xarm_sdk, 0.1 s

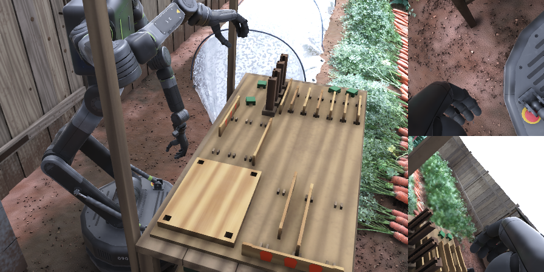R 465 -140 1188, 49 11 -87, 66 60 45, 37, tips 15 20 124, 21 72 125, 4 73 126, -12 74 122, -27 75 109. L 170 250 411, -65 5 -76, -76 8 65, 42, tips 15 -18 125, 21 -75 125, 4 -75 125, -12 -76 122, -27 -78 109. Base. Camera 448 -1383 1672, -6 82 -57, 100 6 -1
right.set_servo_cartesian([464.9, -140.5, 1188.1, 152.7, 12.6, 125.7])
right.set_gripper_position(331)
right.move_thumb(14.9, 20.5, 124.0)
right.move_index(21.0, 72.5, 125.1)
right.move_middle(4.0, 73.3, 125.6)
right.move_ring(-12.4, 73.6, 121.7)
right.move_little(-27.2, 75.4, 109.1)
left.set_servo_cartesian([170.1, 250.1, 410.8, 139.5, -0.6, -95.3])
left.set_gripper_position(369)
left.move_thumb(15.1, -18.3, 124.5)
left.move_index(21.0, -74.7, 125.2)
left.move_middle(4.1, -75.3, 125.3)
left.move_ring(-12.4, -75.9, 121.7)
left.move_little(-27.3, -77.7, 109.0)
base.move(0.0, 0.0, 0.0)

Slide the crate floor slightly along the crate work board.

right.set_servo_cartesian([442.8, -167.4, 1156.9, 163.9, 6.6, 120.1])
right.set_gripper_position(329)
right.move_thumb(15.0, 20.2, 124.0)
right.move_index(21.0, 72.9, 124.7)
right.move_ring(-12.5, 73.6, 121.7)
right.move_little(-27.1, 75.3, 109.1)
left.set_servo_cartesian([170.1, 250.1, 410.8, 139.5, -0.5, -95.3])
left.set_gripper_position(368)
left.move_thumb(14.7, -18.3, 124.0)
left.move_index(20.9, -74.9, 125.2)
left.move_middle(4.1, -75.2, 125.4)
left.move_ring(-12.4, -75.7, 121.7)
left.move_little(-27.0, -77.3, 108.9)
